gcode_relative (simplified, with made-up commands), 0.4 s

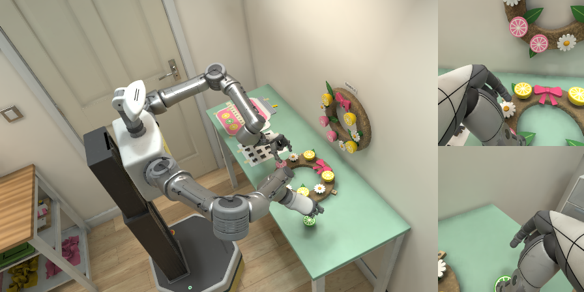R 557 -449 120, 37 21 -90, 49 -87 0, 41, tips 12 11 134, 17 90 135, 7 47 80, -11 43 71. L 609 -158 131, 22 -42 -88, -88 -47 1, 41, tips 12 -11 134, 16 -90 135, 7 -47 80, -11 -44 71. Base. Camera 155 -1113 1301, 13 71 -70, 90 -37 -21

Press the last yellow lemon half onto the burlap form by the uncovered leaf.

T1 G91 G1 X0.0 Y0.0 Z0.0 A0.0 B0.0 C0.0 S40.7
T2 G91 G1 X-30.9 Y0.0 Z14.0 A0.2 B0.4 C-4.7 S41.2
